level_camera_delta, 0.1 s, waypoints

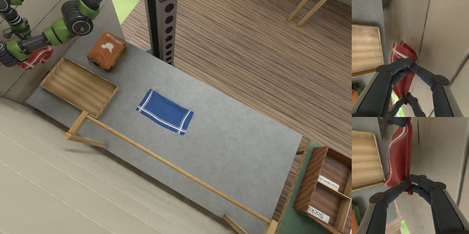R -768 866 646, -48 86 14, -76 -50 42, 0, tips 0 -10 143, 12 5 146, -12 5 145. L -826 867 541, -38 86 33, -76 -50 42, 0, tips 0 7 144, 12 -3 146, -12 -3 146. Base. Camera 1157, 5 97 24, 100 -5 0

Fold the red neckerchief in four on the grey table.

R501500501500500498501t500521488i500482490m500485493 L500499500500499498500t500477487i500518490m500519489 B500500500
